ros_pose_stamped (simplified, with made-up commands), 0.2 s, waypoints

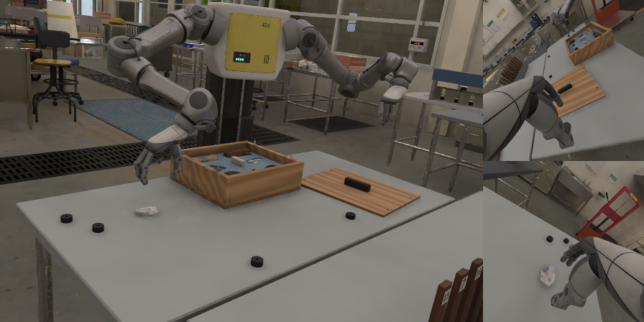R 640 -437 100, -1 -2 -100, 14 -99 2, 71, tips 11 7 134, 26 95 136, 7 95 136, -11 43 71. L 376 484 213, 0 0 -100, -58 82 0, 23, tips 15 -24 123, 17 -78 124, 7 -47 80, -11 -43 71. Base. Camera 1781 -657 529, -89 35 -30, 34 94 10
right_pose: {position: {x: 0.6403, y: -0.4367, z: 0.1004}, orientation: {x: 0.997, y: 0.071, z: -0.003, w: 0.011}}
right_gripper: {position: 0.0715}
right_thumb: {thumb_x: 0.0115, thumb_y: 0.0073, thumb_z: 0.1343}
right_index: {index_x: 0.0258, index_y: 0.0949, index_z: 0.1357}
right_middle: {middle_x: 0.0071, middle_y: 0.0949, middle_z: 0.1356}
right_ring: {ring_x: -0.0107, ring_y: 0.0435, ring_z: 0.0715}
left_pose: {position: {x: 0.3765, y: 0.4835, z: 0.2126}, orientation: {x: -0.304, y: 0.953, z: -0.001, w: 0.000}}
left_gripper: {position: 0.0226}
left_thumb: {thumb_x: 0.0152, thumb_y: -0.0236, thumb_z: 0.1225}
left_index: {index_x: 0.0168, index_y: -0.0777, index_z: 0.1239}
left_middle: {middle_x: 0.0067, middle_y: -0.0470, middle_z: 0.0801}
left_ring: {ring_x: -0.0109, ring_y: -0.0435, ring_z: 0.0710}
base: {forward: 0.0000, left: 0.0000, turn_left: 0.000}

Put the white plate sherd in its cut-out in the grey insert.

right_pose: {position: {x: 0.6496, y: -0.4625, z: 0.0635}, orientation: {x: 0.999, y: 0.036, z: 0.000, w: 0.015}}
right_gripper: {position: 0.0720}
right_thumb: {thumb_x: 0.0112, thumb_y: 0.0069, thumb_z: 0.1347}
right_index: {index_x: 0.0258, index_y: 0.0951, index_z: 0.1357}
right_middle: {middle_x: 0.0071, middle_y: 0.0951, middle_z: 0.1356}
right_ring: {ring_x: -0.0107, ring_y: 0.0439, ring_z: 0.0717}
left_pose: {position: {x: 0.3765, y: 0.4837, z: 0.2124}, orientation: {x: -0.303, y: 0.953, z: -0.001, w: 0.000}}
left_gripper: {position: 0.0231}
left_thumb: {thumb_x: 0.0152, thumb_y: -0.0238, thumb_z: 0.1221}
left_index: {index_x: 0.0166, index_y: -0.0776, index_z: 0.1239}
left_middle: {middle_x: 0.0067, middle_y: -0.0470, middle_z: 0.0799}
left_ring: {ring_x: -0.0109, ring_y: -0.0438, ring_z: 0.0706}
base: {forward: -0.0001, left: -0.0002, turn_left: 0.000}
